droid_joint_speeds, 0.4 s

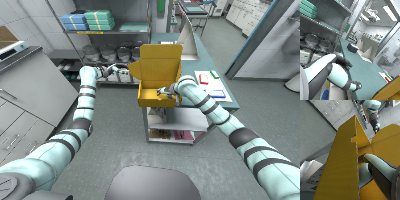R joints 52 26 -36 95 68 -82 7, 552 -31 871, 25 -9 -96, 42 91 2, 81, tips 10 -12 102, 17 89 104, 2 90 105. L joints 46 22 17 69 95 -79 48, 659 218 979, 7 -96 -27, -99 -10 8, 47, tips 13 -9 105, 18 -69 105, 3 -69 105. Torso joints 227. Base. Camera 146 11 1345, 62 8 -78, 11 -99 -1

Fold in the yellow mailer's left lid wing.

[0.00, 0.00, 0.00, 0.00, 0.00, 0.00, 0.00, 0.00, 0.005, 0.003, 0.000, 0.002, 0.001, 0.001, 0.000, 0.000, 0.000, 0.02, -0.05, 0.07, 0.00, -0.06, -0.04, 0.02, 0.41, 0.000, 0.000, 0.000, 0.000, 0.000, 0.000, 0.000, 0.000, 0.000, -0.002, 0.000, 0.000, 0.000]
